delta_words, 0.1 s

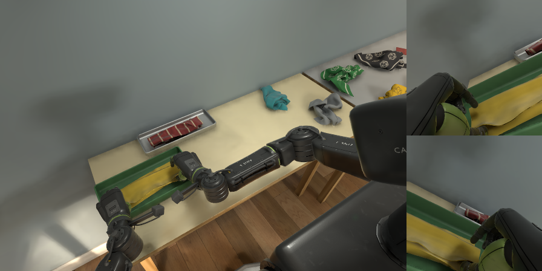R -112 698 480, -40 86 33, -40 -48 78, 20, tips 14 21 125, 15 67 126, 7 44 74, -10 40 66, -21 39 60. L -270 699 370, -15 86 49, 55 48 -68, 20, tips 14 -21 125, 15 -68 125, 6 -43 74, -10 -40 66, -21 -39 60. Base. Camera 1515, -2 74 68, 100 2 0

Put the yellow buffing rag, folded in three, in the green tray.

R right 4 up 20 near 7 tipaway 0 close 3t500504499i500500500m500500500r500500500l500500500 L right 4 up 20 near 7 tipaway 0 open 1t500499500i500500500m500500499r500500500l501500500 B500500500
